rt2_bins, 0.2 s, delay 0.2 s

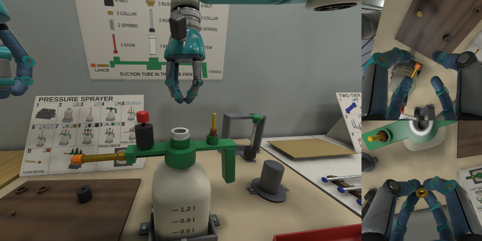R 425 -159 286, -1 0 -100, 97 23 -1, 12, tips 0 -12 123, 12 0 123, 0 13 123, -13 0 123. L 399 123 314, 0 0 -100, 56 83 0, 44, tips 0 29 123, 28 0 123, 0 -28 123, -28 0 123. Base. Head -23 17. Camera 163 -37 321, 88 -38 -30, -39 -92 0

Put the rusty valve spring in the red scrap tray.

0 128 128 128 128 128 128 255 128 128 128 128 128 128 128 128 128 128 128 128 128 128 128 128 128 128 166 128 128 128 128 128 128 128 128 128 128 128 128 128 128 126 128 128
